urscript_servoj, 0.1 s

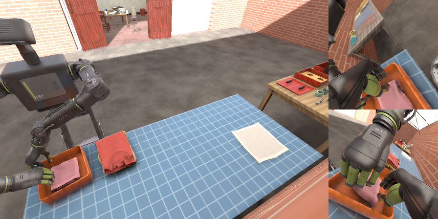R joints 75 36 -85 72 127 -67 -71, 497 -99 884, -12 17 -98, -9 98 18, 19, tips 15 30 125, 21 63 125, 4 63 126, -12 64 122, -28 66 109. L joints 96 9 -111 98 84 -39 7, 404 -103 885, 9 12 -99, -10 99 11, 19, tips 15 -30 124, 21 -64 125, 4 -63 125, -12 -63 122, -27 -66 109. Torso joints 407. Base. Camera 1025 248 1607, -65 35 -68, 48 88 0
servoj([1.3034, 0.6278, -1.4854, 1.2620, 2.2114, -1.1616, -1.2401]) # right
rq_move(206) # right
set_thumb([0.015, 0.030, 0.125]) # right
set_index([0.021, 0.063, 0.125]) # right
set_middle([0.004, 0.063, 0.126]) # right
set_ring([-0.012, 0.064, 0.122]) # right
set_little([-0.028, 0.066, 0.109]) # right
servoj([1.6787, 0.1583, -1.9369, 1.7083, 1.4614, -0.6888, 0.1182]) # left
rq_move(206) # left
set_thumb([0.015, -0.030, 0.124]) # left
set_index([0.021, -0.064, 0.125]) # left
set_middle([0.004, -0.063, 0.125]) # left
set_ring([-0.012, -0.063, 0.122]) # left
set_little([-0.027, -0.066, 0.109]) # left
set_torso([0.407])
set_base([0.000, 0.000, 0.0000])

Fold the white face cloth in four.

servoj([1.3024, 0.6285, -1.4782, 1.2685, 2.1992, -1.1666, -1.2290]) # right
set_index([0.021, 0.064, 0.125]) # right
set_middle([0.004, 0.064, 0.126]) # right
set_little([-0.028, 0.065, 0.109]) # right
servoj([1.6796, 0.1628, -1.9372, 1.7162, 1.4530, -0.6838, 0.1257]) # left
set_middle([0.004, -0.064, 0.125]) # left
